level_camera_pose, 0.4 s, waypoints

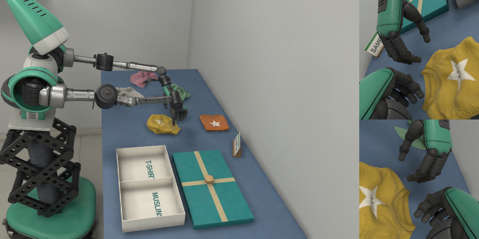R 38 915 1478, -1 100 2, 25 -2 97, 41, tips 15 19 124, 21 75 125, 4 75 126, -13 76 121, -28 78 109. L -1 916 1608, -1 100 0, -62 0 78, 41, tips 15 -19 125, 21 -75 125, 4 -75 125, -12 -75 122, -28 -78 109. Base. Camera 990, 4 52 85, 100 -7 0
R510729619499600502525498597041t500500500i500500500m500500500r500500500l500500500 L500729652499600500438500578041t500500500i500500500m500500500r500500500l500500500 B500500500

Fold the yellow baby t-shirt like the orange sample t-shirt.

R510729620498600502525498597041 L500729652499600500437499578041 B534499500
